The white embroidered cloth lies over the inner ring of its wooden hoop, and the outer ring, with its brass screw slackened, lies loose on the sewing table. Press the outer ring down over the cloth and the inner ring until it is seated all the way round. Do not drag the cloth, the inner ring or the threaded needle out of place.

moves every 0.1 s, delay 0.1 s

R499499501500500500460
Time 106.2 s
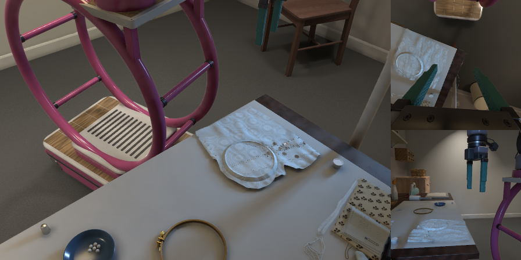C543 R545605452500600500556500583080e503456470

R498500497500501500460
R497502490500501500460
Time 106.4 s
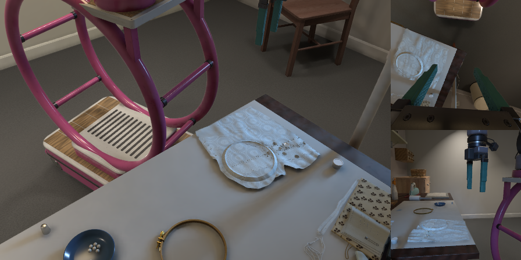C543 R545606452500600500556500583080e503456470

R494505479500503500500
R490508468500505500500
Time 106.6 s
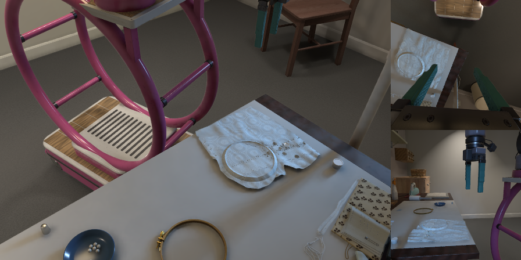C543 R544607448500600500557500582066e504457467

R487511459500506500460
R486512452500507500500
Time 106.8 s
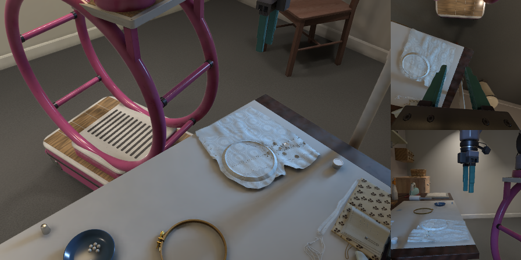C543 R541609439500600500561500579026e504459461

R486513449499507500500
R485513449499507500500
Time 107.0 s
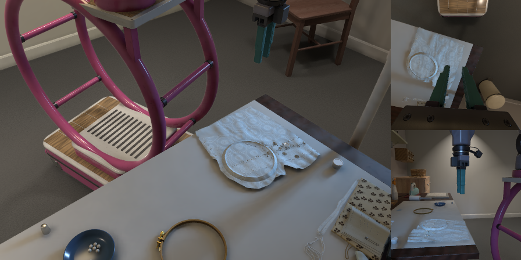C543 R538612428500600500565500576026e504461454

R485513449500507499500
R485513449500507500500
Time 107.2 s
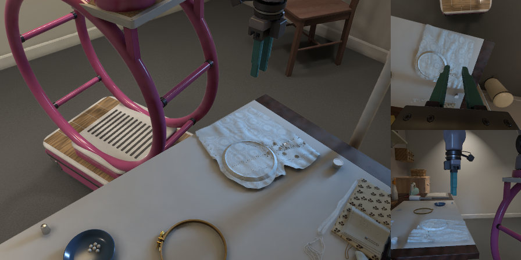C543 R535615417500600500569500572026e504464446

R485513449499507500500
R486513449499508500500
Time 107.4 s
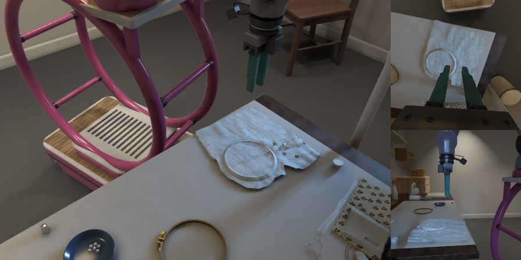C543 R533618409500600500572500570026e503466442

R485513449500508500500
R485513450500507500500
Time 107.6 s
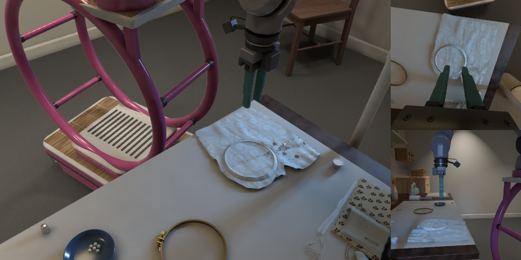C543 R529622395500600501577500564026e502472431

R485513449499507500500
R486513449499507500500
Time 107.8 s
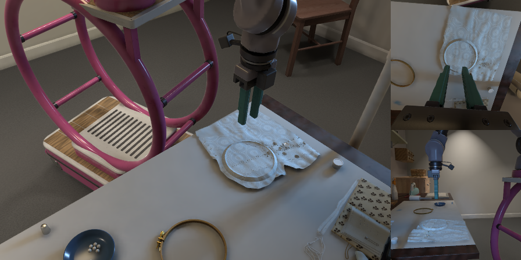C543 R526625383500600500580500560026e500477425

R486513449499507500500
R485513450499507499500
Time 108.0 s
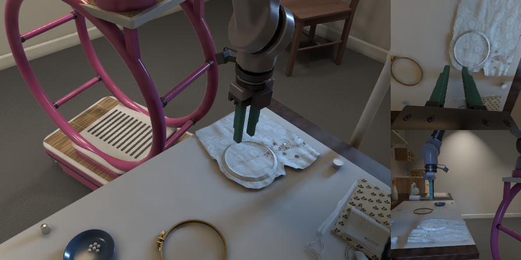C543 R523628372499600500583500556026e499482418

R485515451500507499500
R486518451500507500500
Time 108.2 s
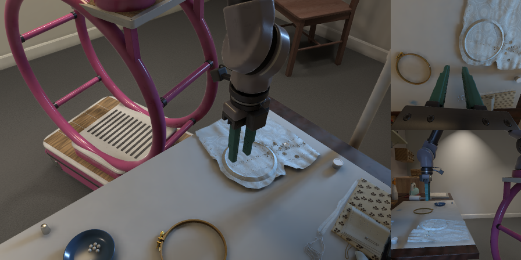C543 R520631361500600501586500551026e496488412

R487522453499507500500
R488526456499508500500
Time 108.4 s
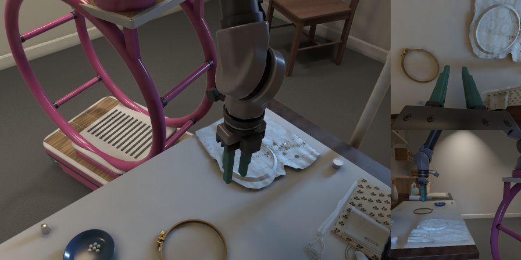C543 R518635353500600501588500548026e496491409

R489527462499508500500
R491525470499506500500
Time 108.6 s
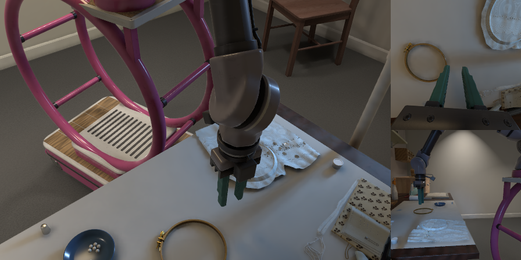C543 R515642342500600501591500542026e494504401

R493520478499505500500
R496514486
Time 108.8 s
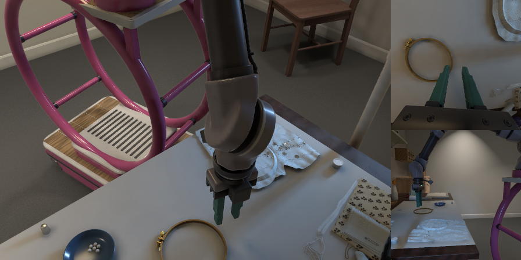C543 R514647337500600500592500538026e494510398

R498507493500502499500
hold
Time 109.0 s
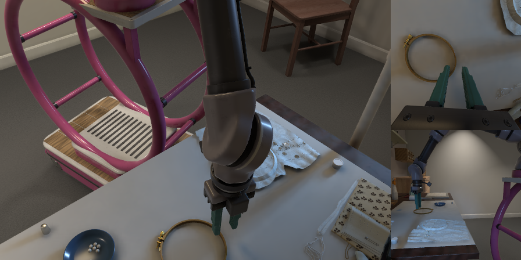C543 R513650335500600501593500537026e493513396

R500498501499500500500
hold
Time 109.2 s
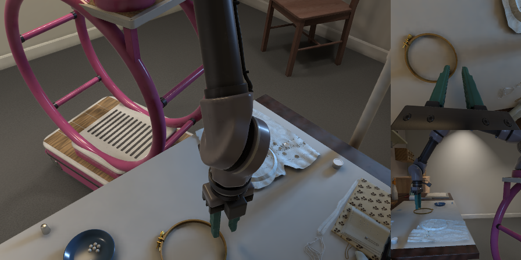C543 R513650335500600500593500537026e493513396

R500498501
R500501501
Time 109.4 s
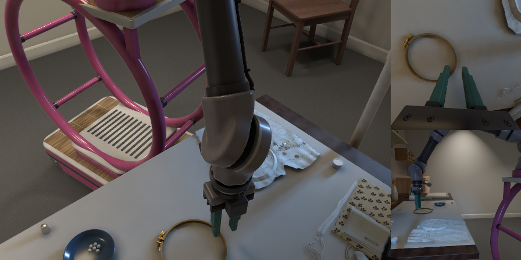C543 R513650335500600500593500537026e493513396

R500504501
R500509502
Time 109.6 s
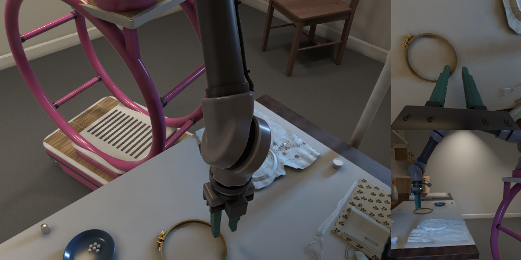C543 R513651335500600500593500537026e493514396

R499513502
R500514502
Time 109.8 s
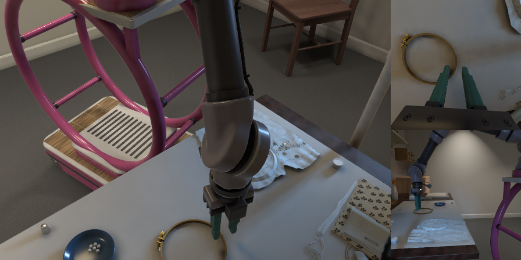C543 R513654335500600500593500537026e494516395

R500512501
R500508501
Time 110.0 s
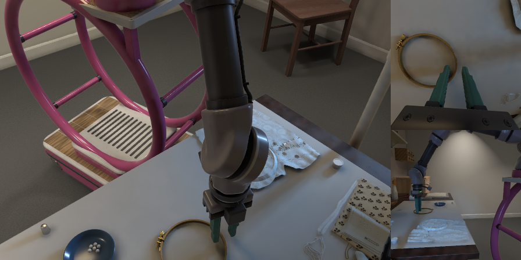C543 R513656335500600500593500537026e494517395

R499505502
R500502501
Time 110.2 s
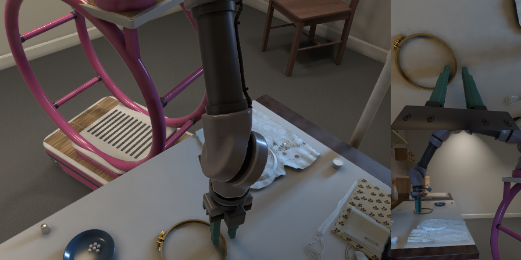C543 R513658335500600500593500537026e494519394

hold
R500498501
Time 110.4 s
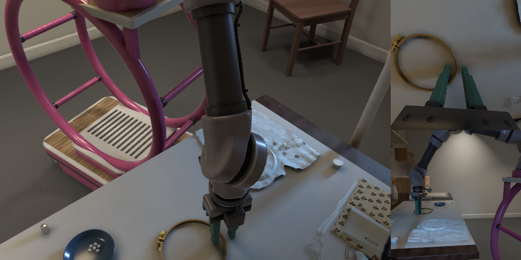C543 R513659335500600500593500537026e494520394

R499498501500500500474
R500498501
R500498501
hold
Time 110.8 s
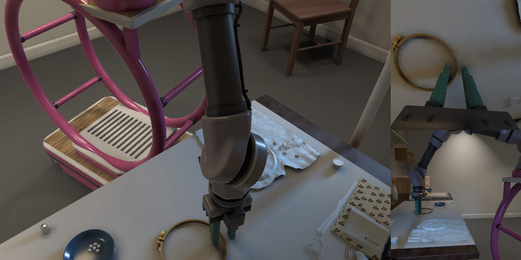C543 R513659335500600500593500537026e494520394

hold
hold
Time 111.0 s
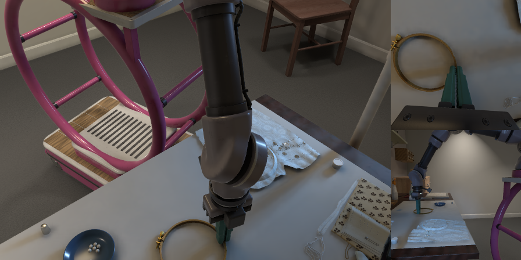C543 R513659335500600500593500537002e494520394

hold
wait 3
R500497502
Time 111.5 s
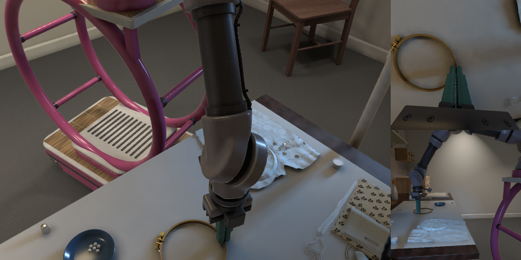C543 R513659335500600500593500537002e494520394

hold
hold
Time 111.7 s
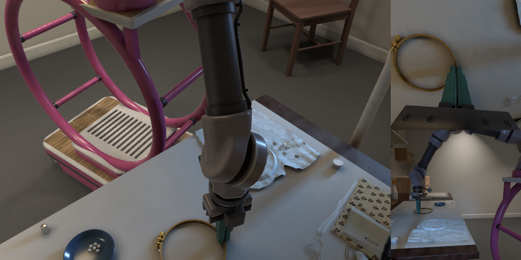C543 R513658335500600500593500537002e494519394

R499498501
hold
hold
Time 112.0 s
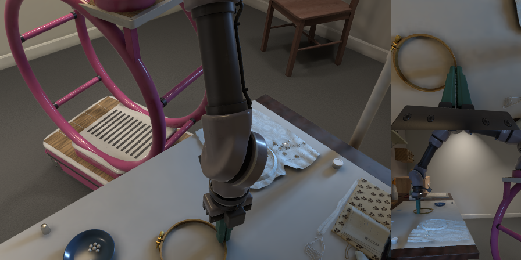C543 R513658335500600500593500537002e494519394

R501493502
R502488504500501500500
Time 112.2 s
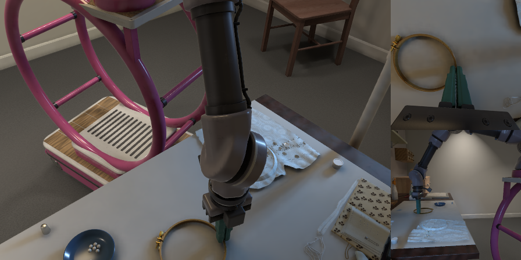C543 R513658335500600500593500537002e494518395

R504479507500505500500
R508474512500509500500
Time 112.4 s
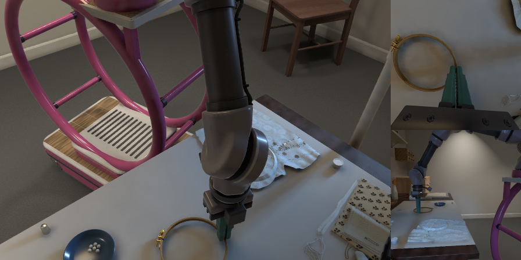C543 R514655336500600500594500535002e495515396

R516473520500513500500
R522478529500517500500
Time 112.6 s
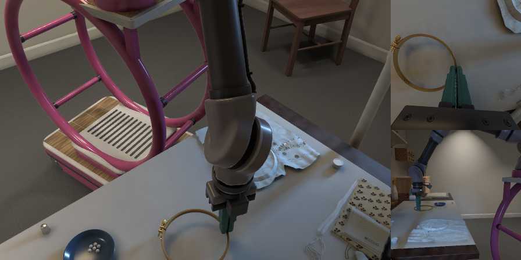C543 R516649339500600500596500528002e497510400

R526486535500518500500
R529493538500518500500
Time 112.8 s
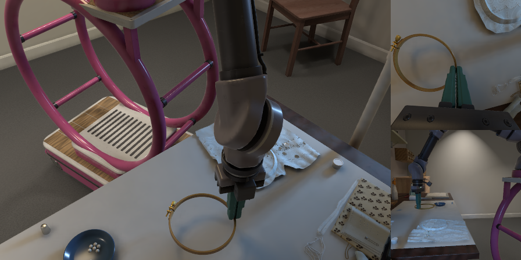C543 R521645346500600500599500515002e502505405

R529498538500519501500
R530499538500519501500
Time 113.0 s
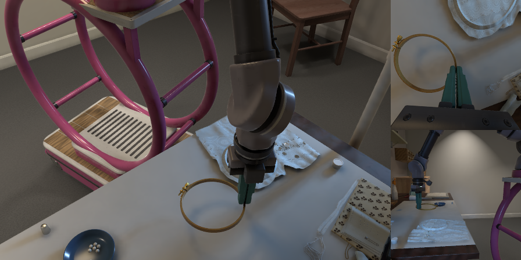C543 R527645354500600500600500502001e509503411

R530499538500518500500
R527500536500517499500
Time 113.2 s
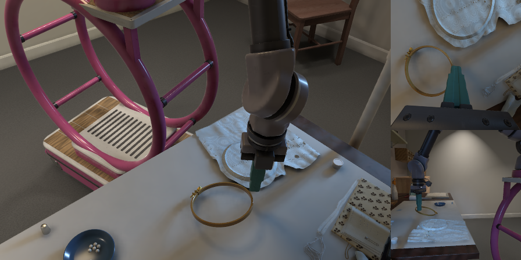C543 R534645361500600500599500487000e515502416

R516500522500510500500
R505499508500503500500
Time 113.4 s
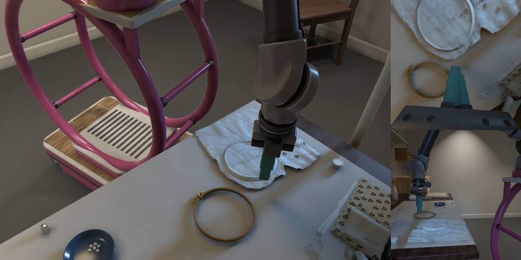C543 R539645368500600500597500476000e519502420

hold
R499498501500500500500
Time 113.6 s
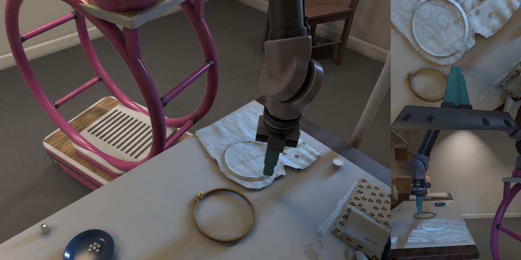C543 R539645369500600500597500475000e519502420

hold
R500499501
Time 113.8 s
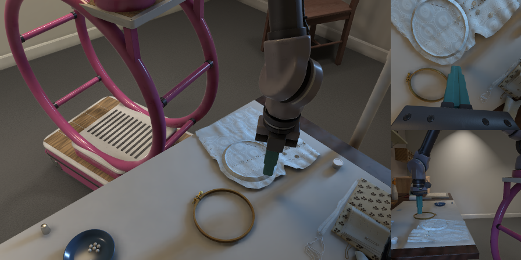C543 R539645369500600500597500475000e519502421

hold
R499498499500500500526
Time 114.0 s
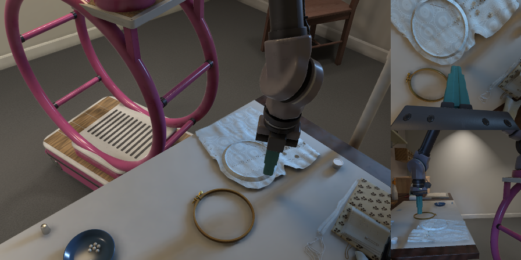C543 R540645369500600500597500475000e519502421

R497498495
R494500488
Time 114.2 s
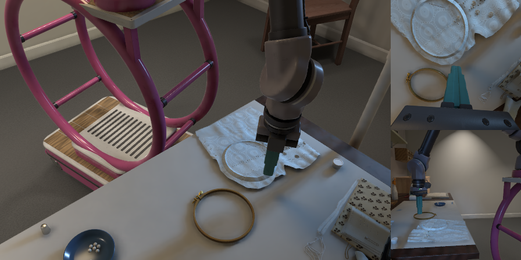C543 R539645368500600500597500475000e518502420

R490502478
R487503471
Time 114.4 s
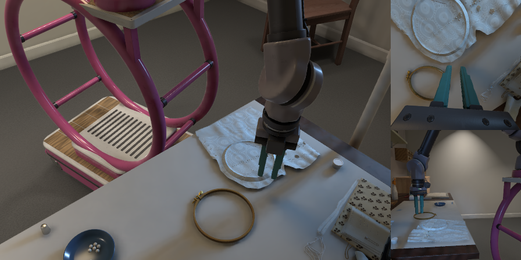C543 R538646365500600500597500475026e517504417

R485503467
R485505468
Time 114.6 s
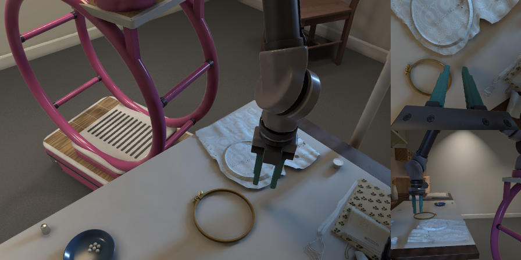C543 R535647358500600500597500475026e515507413

R487508472
R490512479500499500500
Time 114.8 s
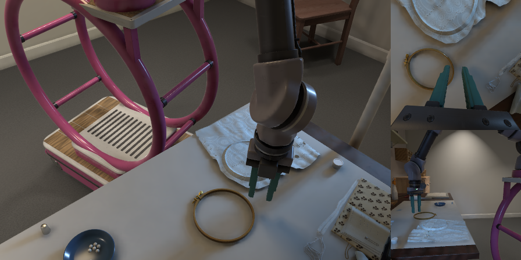C543 R532648351500600500597500475026e512511410

R495515488
R497517495
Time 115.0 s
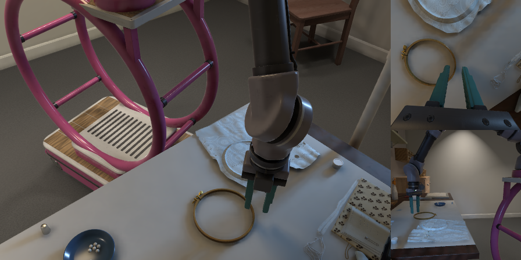C543 R530652347500600500597501476026e511515407

R500515499
R500511500
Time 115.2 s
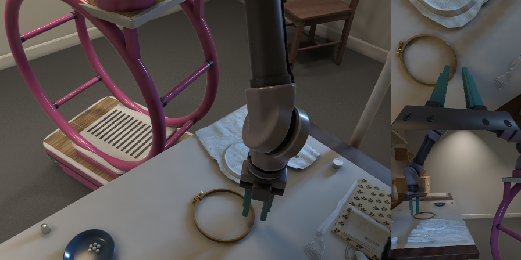C543 R530656346500600500597501476026e511518406

R500507501
R500503501
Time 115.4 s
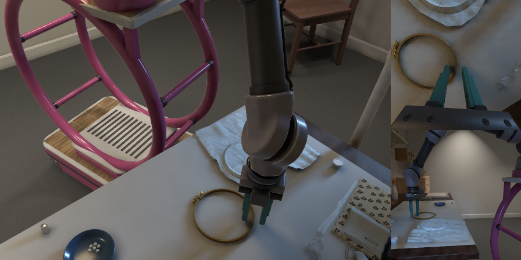C543 R530658346499600500597501476026e511520405

R500500501
hold
